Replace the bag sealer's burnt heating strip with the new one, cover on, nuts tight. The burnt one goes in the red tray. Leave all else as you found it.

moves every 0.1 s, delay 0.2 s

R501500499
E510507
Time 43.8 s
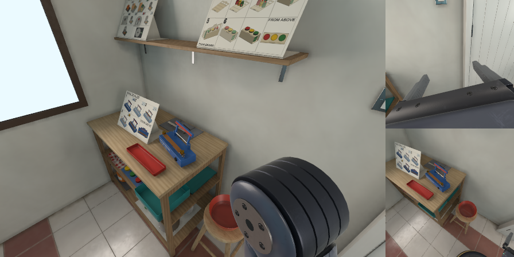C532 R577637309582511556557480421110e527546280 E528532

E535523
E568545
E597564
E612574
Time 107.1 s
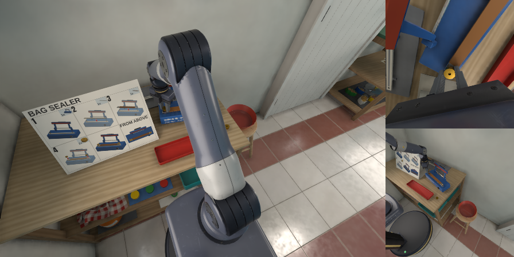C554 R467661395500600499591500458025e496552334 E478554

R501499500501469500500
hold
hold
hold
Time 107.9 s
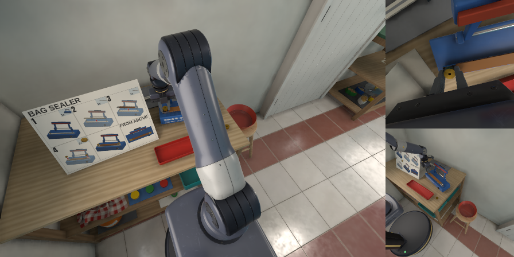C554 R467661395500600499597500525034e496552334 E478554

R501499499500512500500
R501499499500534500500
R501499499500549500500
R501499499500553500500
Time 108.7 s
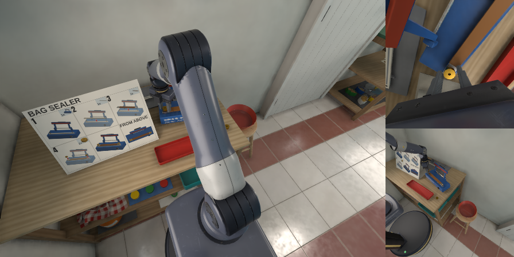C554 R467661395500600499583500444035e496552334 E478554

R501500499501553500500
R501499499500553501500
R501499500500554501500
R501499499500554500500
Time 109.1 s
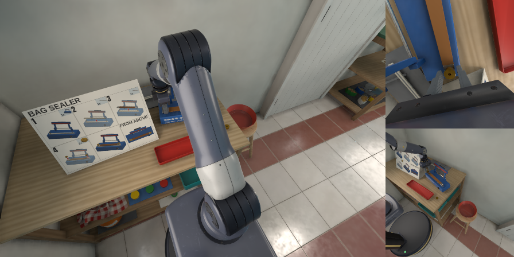C554 R467661395501600500517500401035e496552333 E478554

R500499499500554500500
R501499499500554501500
R501499499500553501500
R501499500500553500500
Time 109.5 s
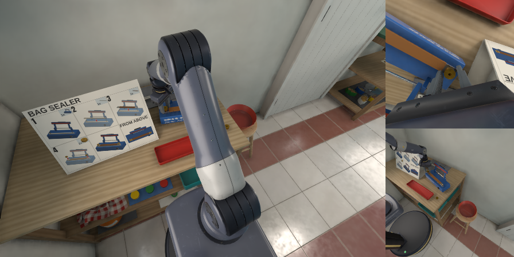C554 R467661395500600500431500427035e496552333 E478554

R500499500500553500500
R501500499500553501500
R501499499500542501500
R501499499500520500500
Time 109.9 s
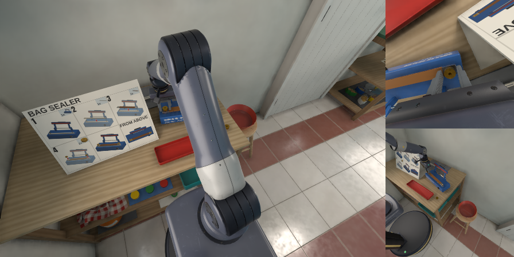C554 R467661395500600500401500489035e496552334 E478554

hold
hold
hold
R501499500500500500465
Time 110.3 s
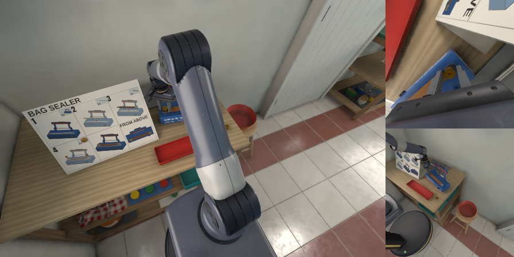C554 R467661395500600500404500527035e496552334 E478554

hold
hold
hold
hold
hold
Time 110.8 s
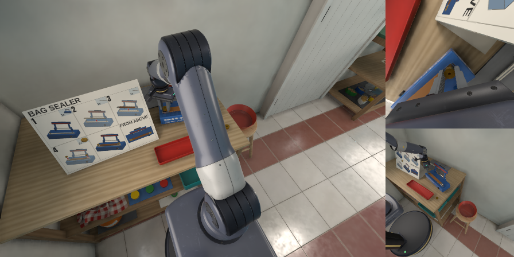C554 R467661395500600500404500527026e496552334 E478554

R501499499500487500500
R501499499500466500500
R501499499500451500500
R501499499500447500500
R501499499500446500500
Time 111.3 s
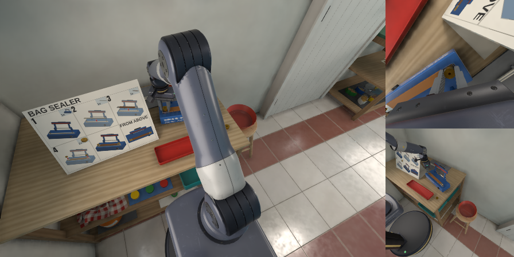C554 R467661395500600500400500503025e496552334 E478554

R501499499500447500500
R502499499500446500500
R502499499500446500500
R502499499500447499500
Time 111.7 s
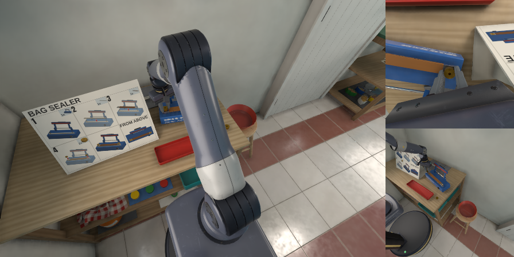C554 R466661395500600500428500431025e496552334 E478554

R502499499500446499500
R502499499501446500500
R502499499501446500500
R502499500500446499500
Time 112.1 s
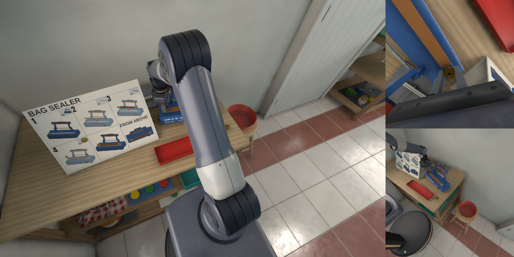C554 R466661395500600499512499401025e496552333 E478554

R502499500501446499500
R502499500501447500500
R502499500500446500500
R501499500500447500500
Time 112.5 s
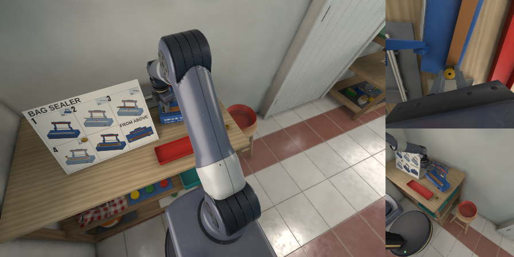C554 R467661395500600500574500432025e496552334 E478554

R501499500501446500500
R501499500501459500500
R501499500500480500500
hold
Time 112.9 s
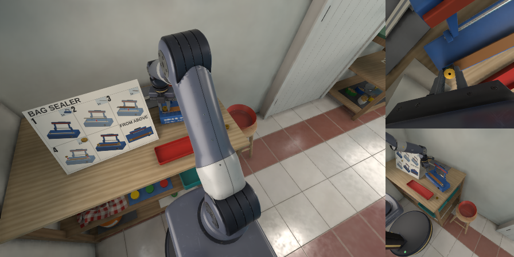C554 R467661395500600499600500508025e496552334 E478554

hold
R501499500501500500515
R501499500501500500510
hold
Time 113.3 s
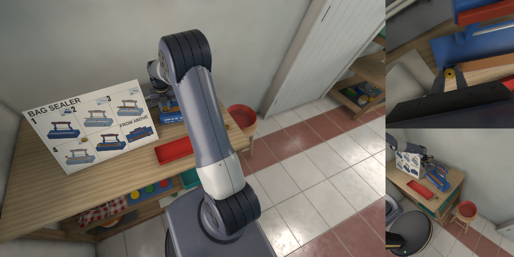C554 R467661395500600499597500525025e496552334 E478554

hold
R501500499500504500500
R501500499500523500500
R501499499500543500500
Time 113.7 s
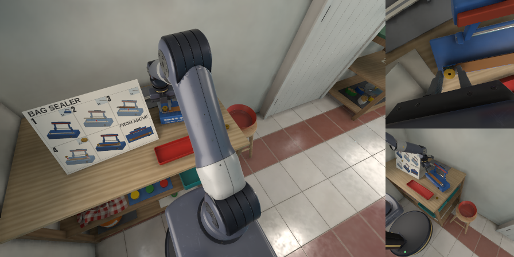C554 R467661395500600500597500524035e496552333 E478554

R500499500500552500500
R500499500500554501500
R501499499500554501500
R501499499500554500500
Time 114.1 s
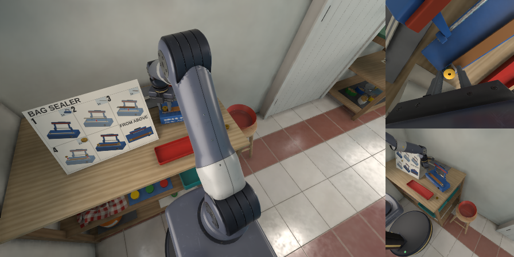C554 R467661395500600500596500472035e496552333 E478554

R501499499500554500500
R501499499500554501500
R501499499500553501500
R501499500500554500500
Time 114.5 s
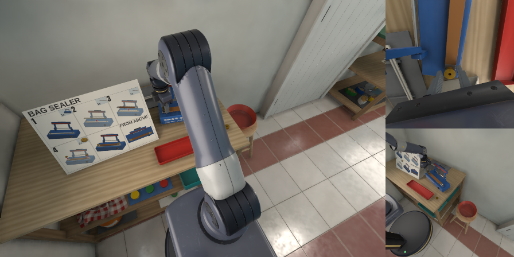C554 R467661395500600500545500411035e496552333 E478554

R501499500500554500500
R501500499500554501500
R501500499500554501500
R500499499500553500500
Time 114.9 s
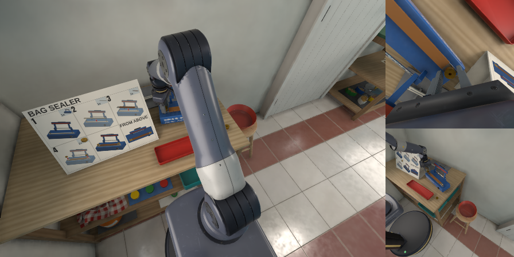C554 R467661395500600500467500406035e496552333 E478554

R500499499500554500500
R501499499500554501500
R501499500500554501500
R501499500500550500500
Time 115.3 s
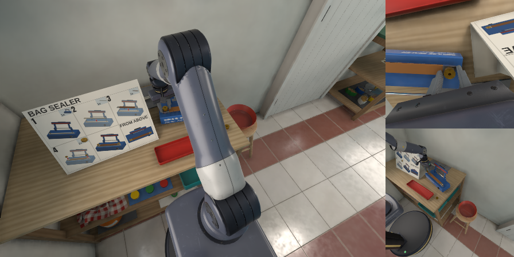C554 R467661395500600500409500459035e496552333 E478554

R501499499500531500500
R501499499500511500500
hold
hold
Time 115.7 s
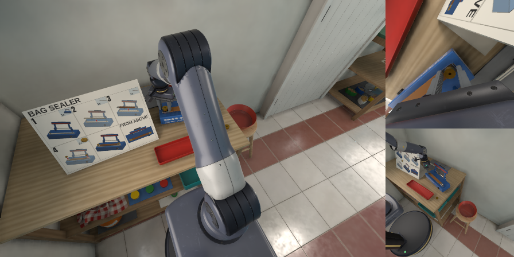C554 R467661395500600500403500525035e496552333 E478554

R500500499500500500465
hold
R501499499
hold
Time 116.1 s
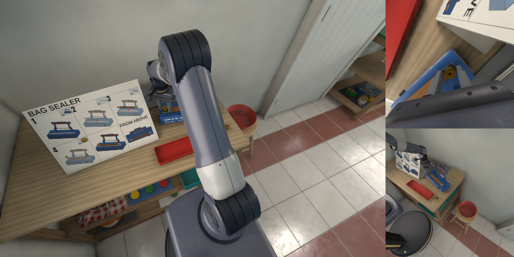C554 R467661395500600500404501527032e496552333 E478554

R501499500500496501500
R501499500500477500500
R501499500500457500500
R501499500500448500500
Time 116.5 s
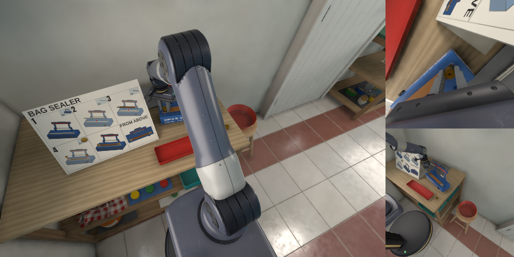C554 R467661395500600499402500521025e496552334 E478554

R501499500500446500500
R501499500500447500500
R501499499500446500500
R501499499500446500500
